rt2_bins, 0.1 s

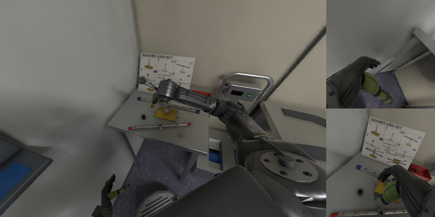R 527 -174 1002, 25 32 -91, 77 -64 -1, 39, tips 15 19 124, 23 73 125, 6 73 125, -10 40 66, -21 39 59. L 321 131 685, 51 -76 -41, -75 -63 23, 96, tips 15 12 123, 21 -106 124, 4 -106 125, -13 -107 122, -28 -104 102. Base. Head -24 45. Camera 95 -34 1414, 64 -29 -71, -41 -91 0

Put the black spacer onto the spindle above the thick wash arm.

0 133 136 113 127 127 125 181 127 122 130 128 132 129 128 131 129 128 127 130 128 127 129 128 128 128 128 128 128 0 128 128 128 128 128 128 128 128 128 128 128 128 128 128 128 128 128 128 128 128
